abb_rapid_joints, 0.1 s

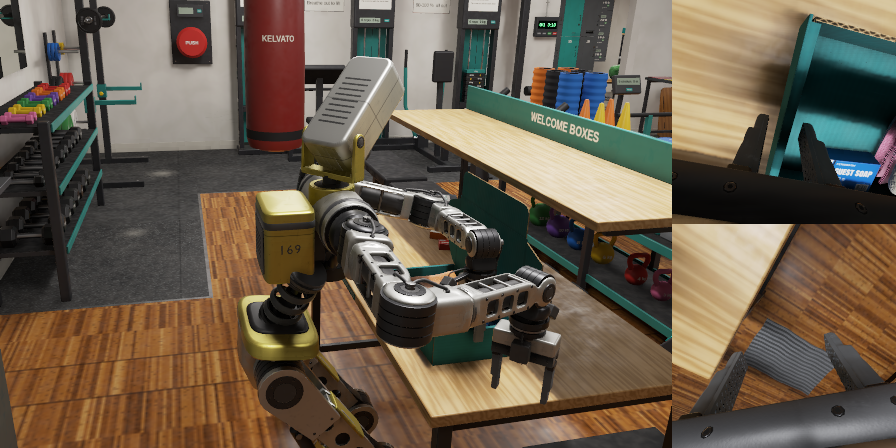R joints 83 97 -87 120 -91 86 -22, 305 -424 81, 0 0 -100, 71 -71 0, 80. L joints 80 -22 -86 72 78 -95 93, 322 -194 73, 0 0 -100, 0 100 0, 32. Torso joints 315. Base. Camera -280 -1322 750, 23 92 -33, 97 -24 2
T_ROB_R: MoveAbsJ [82.9,97.1,-87.4,120.5,-91.5,85.8,-21.6], vmax, fine, tool0;
T_ROB_R: g_MoveTo 80.5;
T_ROB_L: MoveAbsJ [79.8,-21.5,-85.5,71.8,78.4,-94.7,92.7], vmax, fine, tool0;
T_ROB_L: g_MoveTo 32.4;
Set_torso [314.8];
Set_base [0.0,0.0,0.0];

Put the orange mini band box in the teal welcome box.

T_ROB_R: MoveAbsJ [82.9,97.1,-87.5,120.5,-91.6,85.6,-21.6], vmax, fine, tool0;
T_ROB_L: MoveAbsJ [82.6,-21.4,-83.9,72.6,80.8,-96.2,93.3], vmax, fine, tool0;
Set_torso [315.7];
Set_base [-0.1,0.0,0.0];
